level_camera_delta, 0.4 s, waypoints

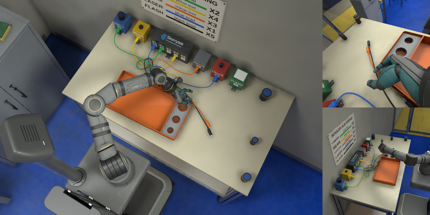R 90 1540 613, 78 54 32, -4 55 -83, 15, tips 12 20 105, 13 58 105, 5 37 63. Base. Camera 1619, -3 94 34, 100 3 0

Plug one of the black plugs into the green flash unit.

R533505432462543522501t500500500i500500500m500501500 B500500500
